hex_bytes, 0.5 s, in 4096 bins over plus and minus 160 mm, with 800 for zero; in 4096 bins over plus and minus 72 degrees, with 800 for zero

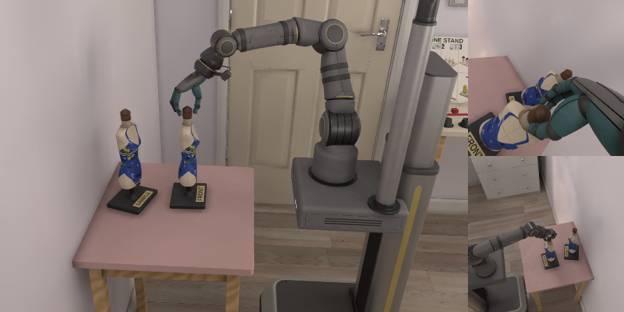R -117 584 1280, 0 100 0, -97 0 -26, 32, tips 13 17 105, 20 62 105, 5 61 106. Base. Camera 1627, 1 50 87, 100 -3 0

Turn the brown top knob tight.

8087FC80380B7F881FE6A80381C7F68007818018007CF805800800800
